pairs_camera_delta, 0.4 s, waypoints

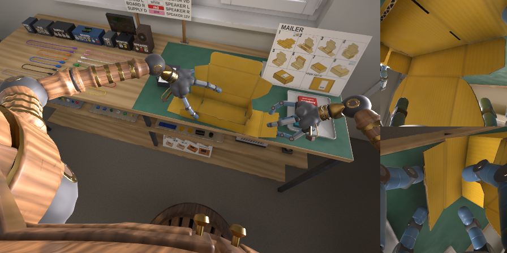R 396 -18 855, -65 19 73, -26 -97 2, 80, tips 0 -50 179, 50 0 179, 0 49 179, -50 -1 179. L 45 -160 911, 65 28 71, -75 5 66, 195, tips 0 111 177, 117 0 175, 0 -111 178, -113 0 177. Base. Camera 1543, 0 -52 -86

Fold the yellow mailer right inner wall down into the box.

R: position x=-30 y=-11 z=+1 rotation rx=+1.9 ry=-4.9 rz=+2.9 grip=-1 thumb thumb_x=+0 thumb_y=+0 thumb_z=+0 index index_x=+1 index_y=-1 index_z=+0 middle middle_x=+0 middle_y=+0 middle_z=+0 ring ring_x=+0 ring_y=+1 ring_z=+0 | L: position x=+3 y=+4 z=+4 rotation rx=-0.7 ry=+2.4 rz=-0.5 thumb thumb_x=+0 thumb_y=+1 thumb_z=-1 index index_x=-5 index_y=+0 index_z=+2 middle middle_x=+0 middle_y=+0 middle_z=+0 ring ring_x=+2 ring_y=-1 ring_z=+1 | base forward=+0 left=+0 turn_left=+0.0
